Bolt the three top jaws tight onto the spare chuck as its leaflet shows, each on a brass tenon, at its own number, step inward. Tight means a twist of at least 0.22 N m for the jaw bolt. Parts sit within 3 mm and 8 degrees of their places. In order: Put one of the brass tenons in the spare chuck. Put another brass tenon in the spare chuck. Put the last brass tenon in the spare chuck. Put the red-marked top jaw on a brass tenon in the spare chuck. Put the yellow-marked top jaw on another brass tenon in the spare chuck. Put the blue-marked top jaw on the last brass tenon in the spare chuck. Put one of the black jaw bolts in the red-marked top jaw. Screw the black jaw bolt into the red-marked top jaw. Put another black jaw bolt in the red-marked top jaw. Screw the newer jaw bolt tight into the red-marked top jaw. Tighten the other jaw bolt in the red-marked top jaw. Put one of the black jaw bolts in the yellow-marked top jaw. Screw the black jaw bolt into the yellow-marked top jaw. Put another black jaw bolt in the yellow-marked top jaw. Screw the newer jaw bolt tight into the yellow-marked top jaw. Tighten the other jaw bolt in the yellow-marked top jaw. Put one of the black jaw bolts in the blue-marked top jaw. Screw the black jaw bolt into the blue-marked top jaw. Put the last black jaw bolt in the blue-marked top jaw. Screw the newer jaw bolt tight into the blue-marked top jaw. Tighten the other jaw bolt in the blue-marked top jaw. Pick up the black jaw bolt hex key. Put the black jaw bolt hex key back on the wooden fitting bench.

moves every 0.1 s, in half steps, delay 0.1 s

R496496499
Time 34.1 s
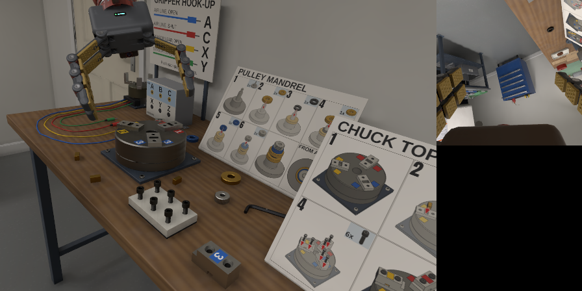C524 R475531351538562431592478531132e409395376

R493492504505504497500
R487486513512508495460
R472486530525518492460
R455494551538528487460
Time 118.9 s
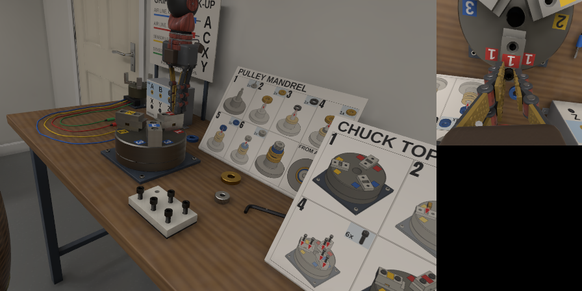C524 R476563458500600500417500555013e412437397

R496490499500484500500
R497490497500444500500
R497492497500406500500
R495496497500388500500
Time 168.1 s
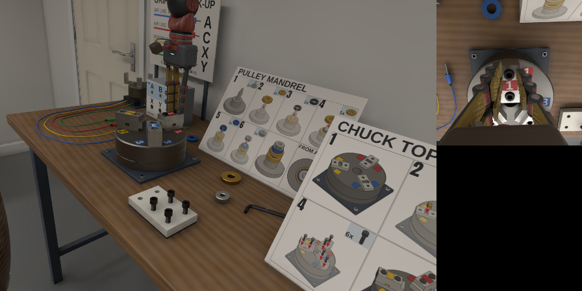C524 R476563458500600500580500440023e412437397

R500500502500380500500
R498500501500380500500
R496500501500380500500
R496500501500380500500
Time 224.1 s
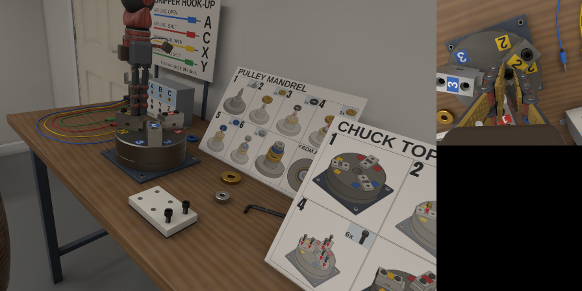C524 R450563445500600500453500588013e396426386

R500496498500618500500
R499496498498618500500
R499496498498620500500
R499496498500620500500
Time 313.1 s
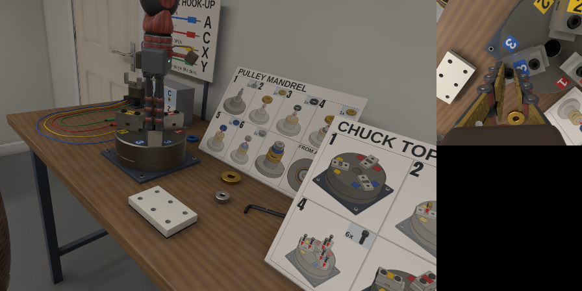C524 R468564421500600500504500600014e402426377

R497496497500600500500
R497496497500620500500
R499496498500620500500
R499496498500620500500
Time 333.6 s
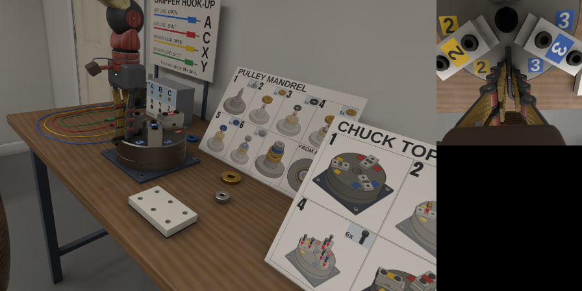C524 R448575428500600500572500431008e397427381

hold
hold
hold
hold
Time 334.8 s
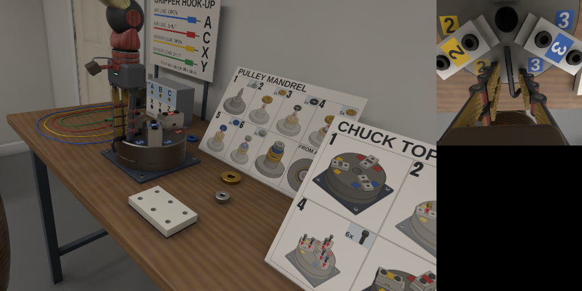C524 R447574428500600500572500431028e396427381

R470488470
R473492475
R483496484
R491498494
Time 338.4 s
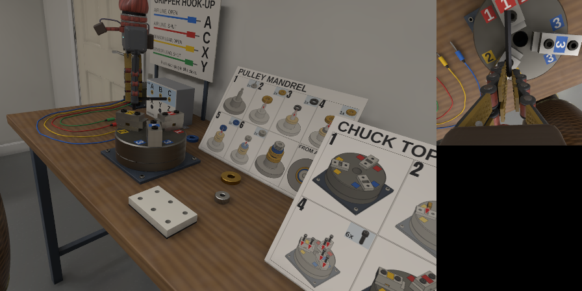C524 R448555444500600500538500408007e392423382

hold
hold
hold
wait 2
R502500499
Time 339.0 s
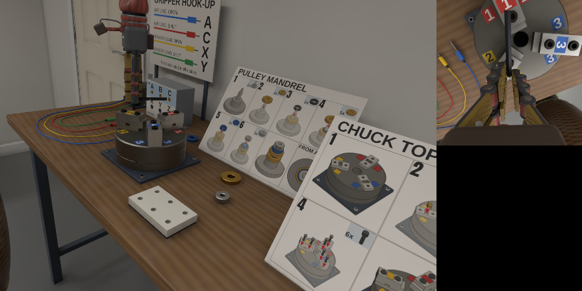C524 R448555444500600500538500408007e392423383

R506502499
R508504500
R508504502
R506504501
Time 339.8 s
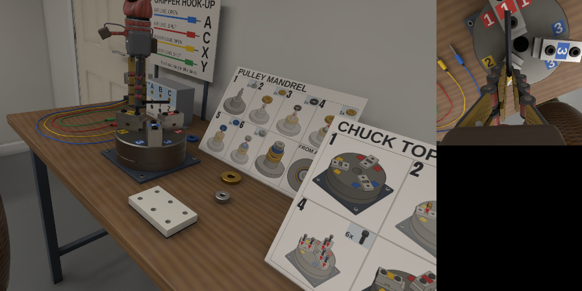C524 R451558445500600500539500408007e394424384

R500498498500500500500
R500498498500506500500
R500498498500510500500
R500498500500508498500
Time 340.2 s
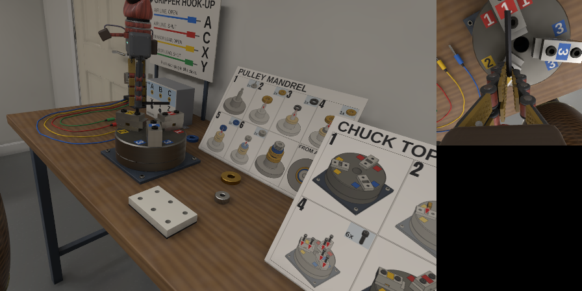C524 R451559445500600500537500407007e395425385

R500502498500500498500
R500506498500494500500
hold
R500498498500502500500
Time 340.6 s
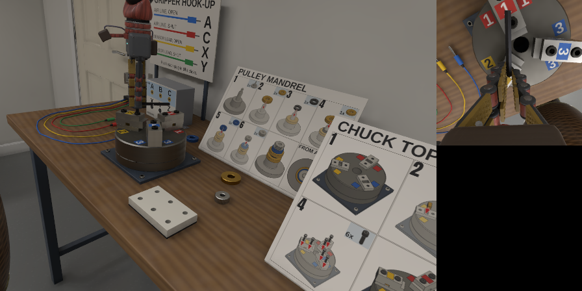C524 R451559445500600500538500408007e395425385

R499498498500504498500
hold
hold
hold
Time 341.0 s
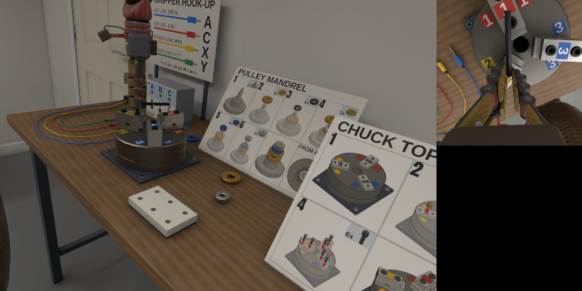C524 R451559445500600500537500407007e394425385

hold
R500498498500510500500
R500498498500518500500
R500498498500520500500
R500498498500520500500
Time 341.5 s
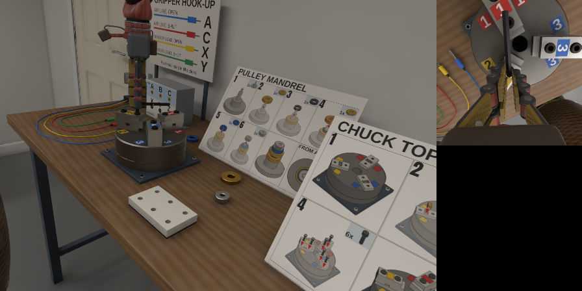C524 R451559445500600500530500405008e395425385

R499498498502520500500
R499498498502520500500
hold
R501498496500508500500
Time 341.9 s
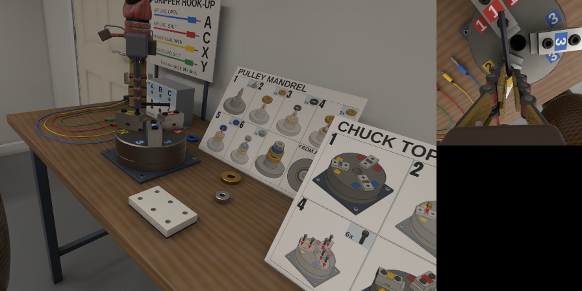C524 R451559445501600500519500402009e394425385

hold
hold
R501498496502490500500
R499496496500478502500
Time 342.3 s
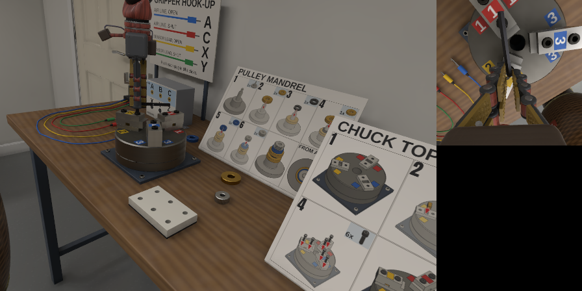C524 R451559445501600500519500402009e394425385

R499484498500484500500
R496472501500492500500
R479468511500484500500
R460480519500474500500
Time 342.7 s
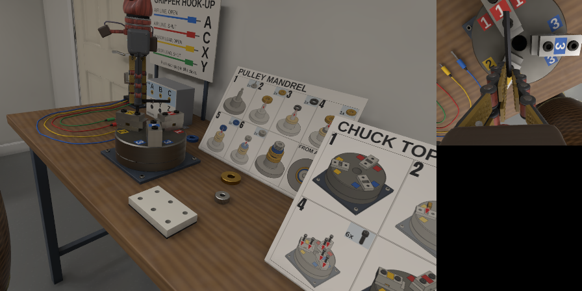C524 R450556445500600500531500405007e393424384

R462496520500476500500
R476502513500484500500
R491502504
R498498500502498500500
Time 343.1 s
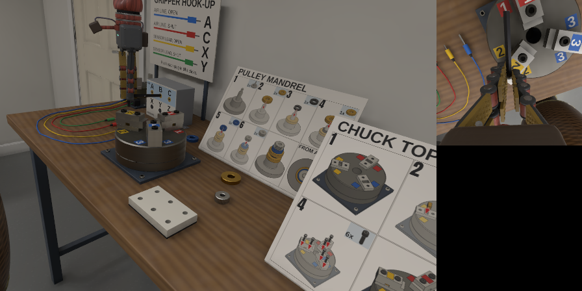C524 R444555449501600500545499410007e390423384

hold
hold
R499498498
R499498498
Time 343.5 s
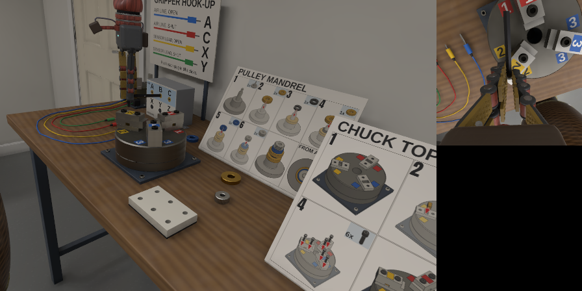C524 R444555449500600500545500411007e390423384

hold
hold
R497498497
R493498494
R489500493
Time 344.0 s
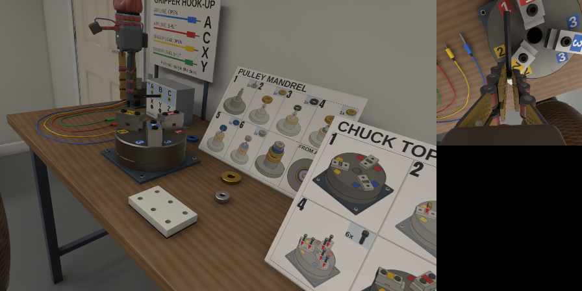C524 R443556449500600500545500411007e390423384

R489500493
R489500495
R489500495
R491502494
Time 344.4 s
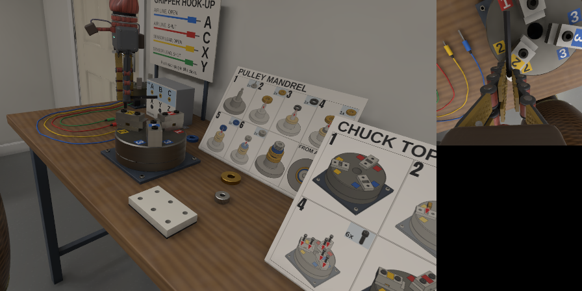C524 R441556448500600500545500411007e389423383

R495504495
R497504497500498500500
R499502498500494500500
R499500498500494500500
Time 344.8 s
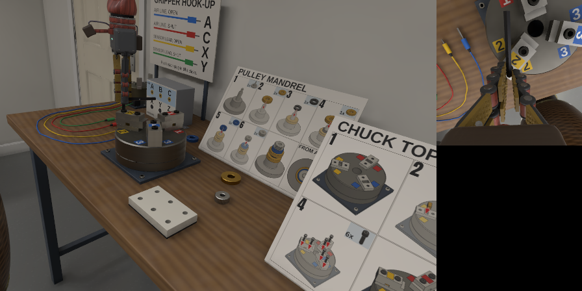C524 R440557447500600500546500411007e389423383

R499500498500500500500
R500502498500508500500
R498502500500510500500
R498504500500508500500
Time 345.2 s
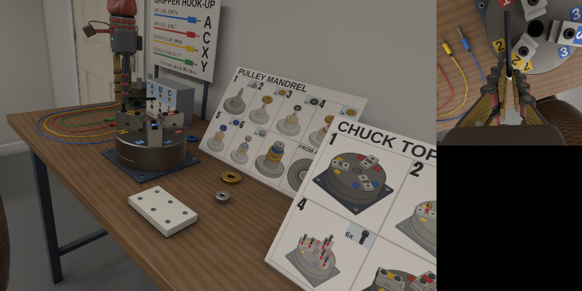C524 R441557447500600500544500410007e389423384

R499508498500500500500
R499508496500494500500
hold
hold
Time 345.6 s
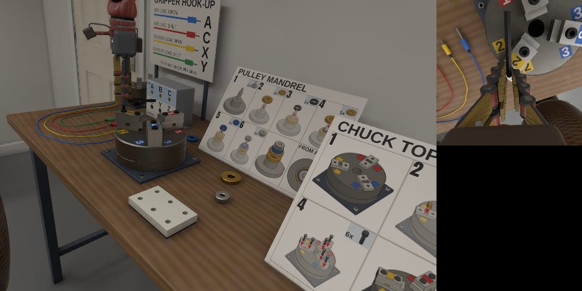C524 R440559448500600500545500411007e390423384

R499496498
R499496498500502500500
hold
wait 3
R499496498500508500500
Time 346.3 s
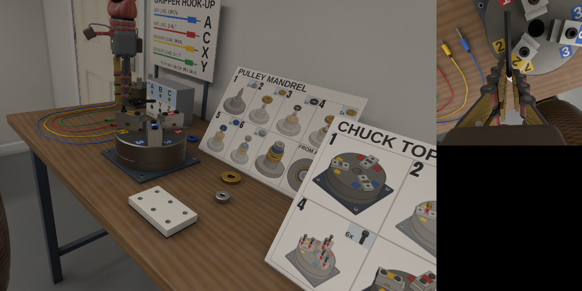C524 R440559448500600500544500410007e390423384

R499496496500514500500
R499496496500516500500
R499496496500518500500
R499496496500520500500
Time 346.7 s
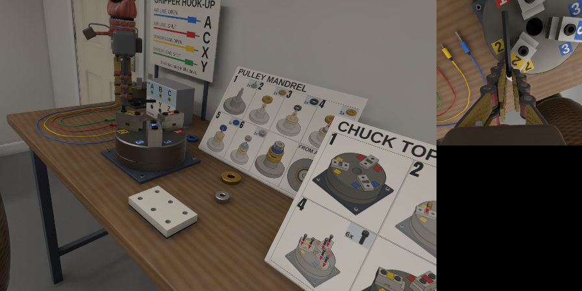C524 R440559448501600500537500407008e389423384

R499496496500520502500
hold
hold
R501498496500492500500
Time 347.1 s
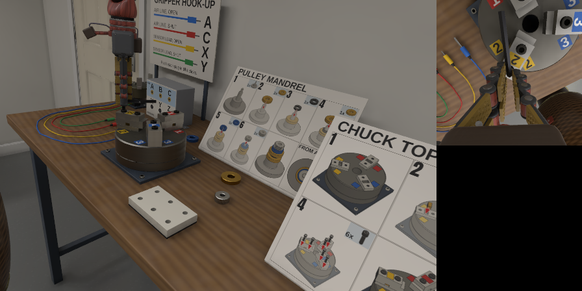C524 R440559448500600500529500404009e390423384

R501496496500480500500
R501484496502484500500
R507474498
R533472500500500500500
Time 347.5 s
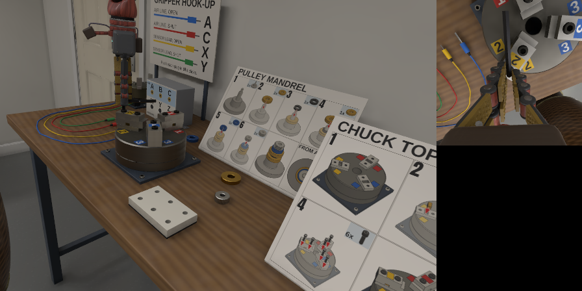C524 R440558447500600500538500408007e389423384

R561482502498502500500
R581492505500504500500
R583498506500504500500
R573498503500504498500
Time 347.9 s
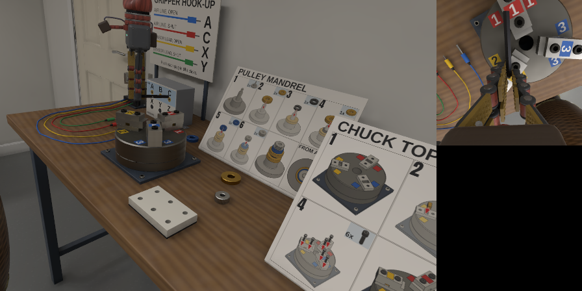C524 R452554448499600500537500407007e395425385

R559498502
R537500501501502496500
R521500499500502498500
R506500499
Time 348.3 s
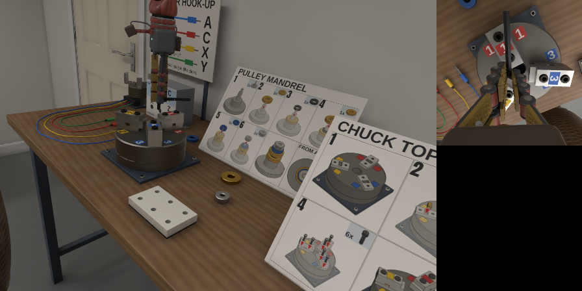C524 R466555449500600500535500406007e403429389

hold
R498496500500500498500
hold
hold
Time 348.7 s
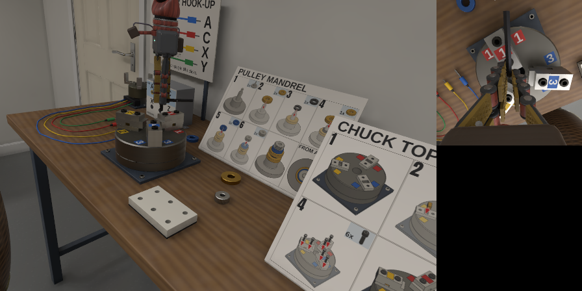C524 R467556449500600500534500406007e403429389

hold
hold
R500498500
R504498501
R508500502
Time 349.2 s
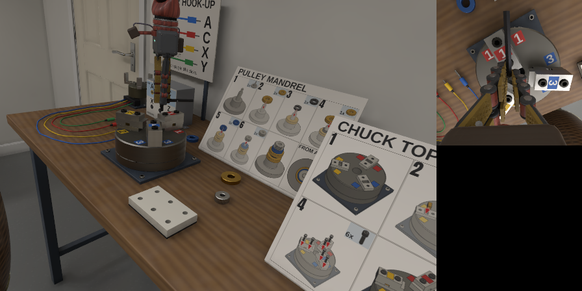C524 R467556450500600500534500406007e404429389

R508500502
R508502502
R504502499
R500502498
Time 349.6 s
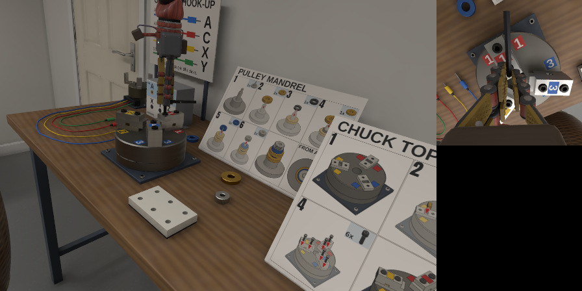C524 R469557450500600500534500406007e405430390

R496502499500498498500
R496500499500494500500
R497500497500496500500
R500500498500504500500
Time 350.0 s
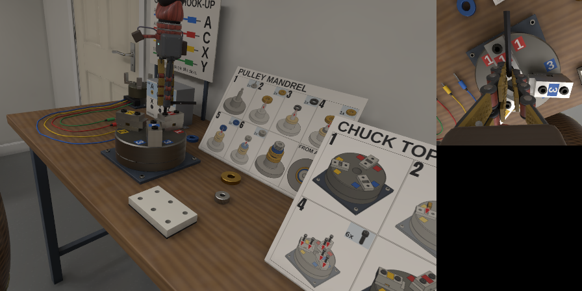C524 R469558450500600500537500407007e405430390

R499498498500510500500
R498496500500510500500
R498500500
R498504500500496498500
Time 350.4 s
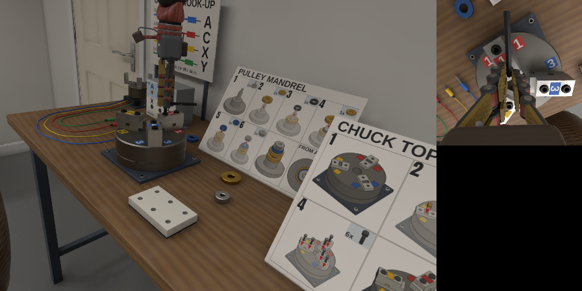C524 R469558450500600500531500405007e406431391

R498504500500494498500
hold
hold
R499500498500506500500
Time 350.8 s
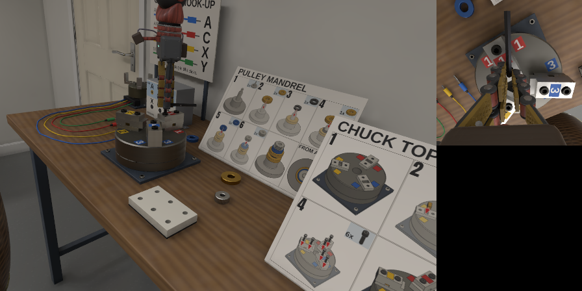C524 R469559450500600500534500406007e406431391

R499500498500512500500
R499500498500516500500
R499500498500516498500
R499500498500518500500
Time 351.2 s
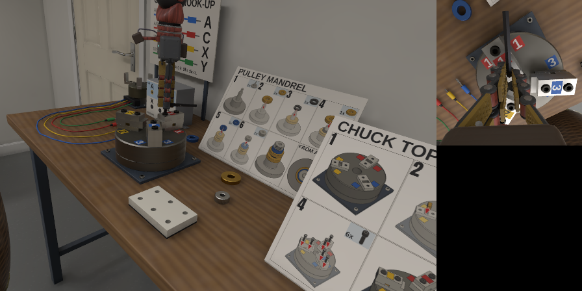C524 R469559450500600500526500404007e406431391

R499500498502518500500
R499500498502514500500
hold
hold
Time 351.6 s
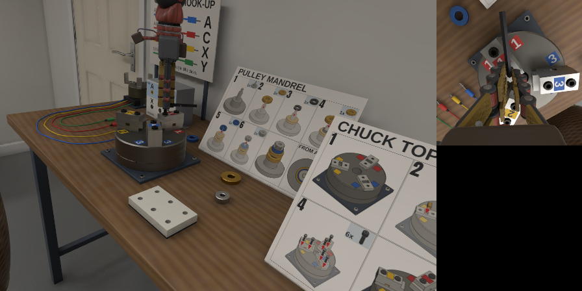C524 R469559450501600500518500402008e406431391

R499500498500490500500
R499498498500478500500
R499486498500484500500
R501474502500496500500
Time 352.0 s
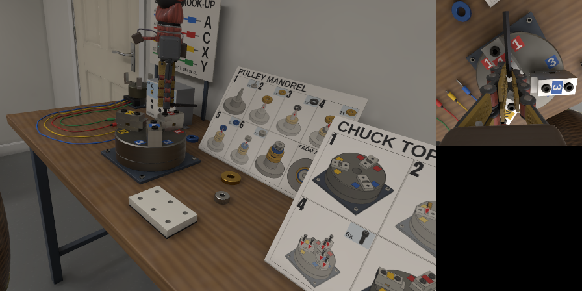C524 R470559450500600500528500404007e406431391

R510472519500510500500
R520480536500520500500
R519494533500520500500
R511502521500514500500
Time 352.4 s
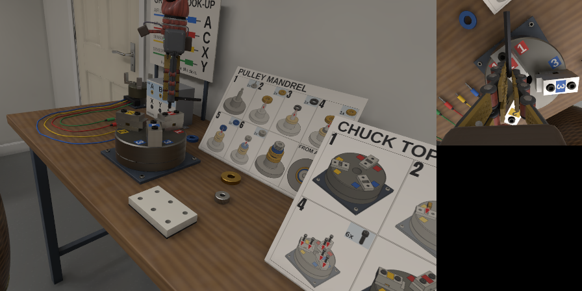C524 R473555455500600499519499402007e407432392

R502500509502506499500
hold
hold
R497496497
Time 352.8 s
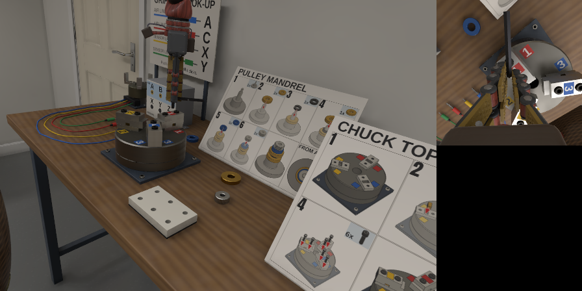C524 R474555457500600500515500401007e408433394

hold
hold
hold
hold
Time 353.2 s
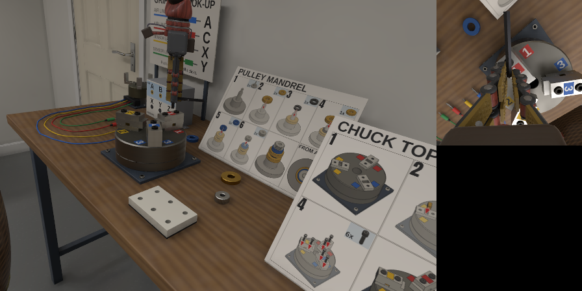C524 R474556457500600500515500401007e408433394

hold
hold
hold
R496496499
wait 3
R500496498
R504498499
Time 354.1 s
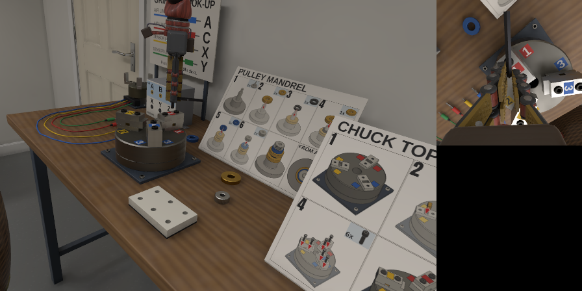C524 R474555457500600500515500401007e408433394

R506500499
R508500500
R508500500
R506500499
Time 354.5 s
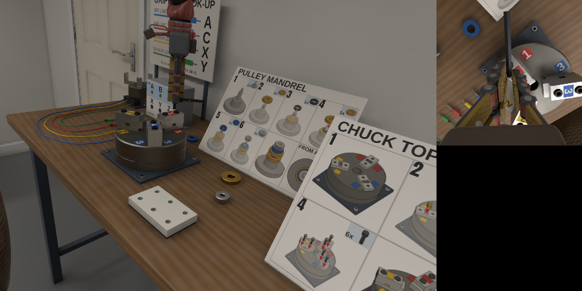C524 R476556457500600500515500401007e410434395

R502502500
R498502500
R497500497500494500500
R497498497
